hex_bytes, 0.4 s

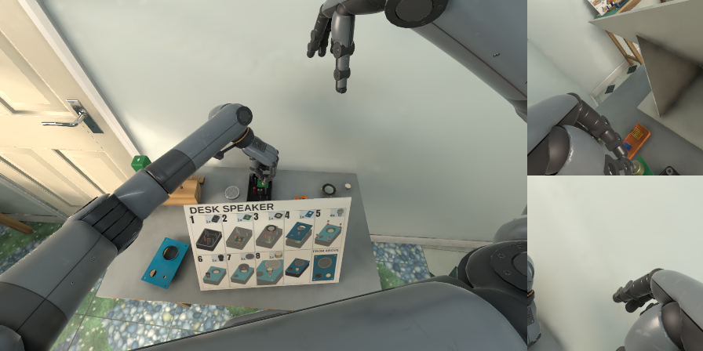R 114 211 390, 0 100 0, -20 0 98, 96, tips 17 -13 122, 29 106 123, 6 107 125, -18 107 121. L 4 581 418, 3 100 -2, -97 3 23, 0, tips 24 -41 122, 25 -59 125, 6 -35 77, -12 -33 67. Base. Head -11 54. Camera 761, 0 81 58, 100 0 0

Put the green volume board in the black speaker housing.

80080080080080080000080080080080080080080080080080080080080681FB7A7F9802818FF7800800800800800800800800800800800800800800800800800
